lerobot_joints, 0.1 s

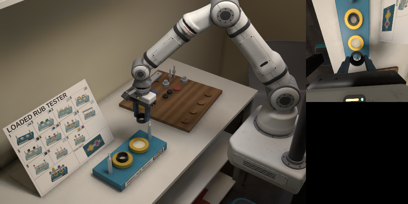R joints -32 33 104 0 43 -58, 512 277 193, 1 0 -100, 100 0 1, 44. Torso joints 537. Base. Camera -286 1307 1203, 47 -66 -58, -81 -59 1
{"j1.pos": -31.6, "j2.pos": 33.0, "j3.pos": 104.0, "j4.pos": -0.5, "j5.pos": 42.7, "j6.pos": -57.9, "grip.pos": 40, "t1.pos": 536.6, "forward.pos": 0.0, "left.pos": 0.0, "turn_left.pos": 0.0}

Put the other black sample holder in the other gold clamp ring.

{"j1.pos": -33.7, "j2.pos": 38.2, "j3.pos": 103.1, "j4.pos": -0.1, "j5.pos": 38.4, "j6.pos": -56.1, "grip.pos": 32, "t1.pos": 536.5, "forward.pos": 0.2, "left.pos": 0.0, "turn_left.pos": 0.0}
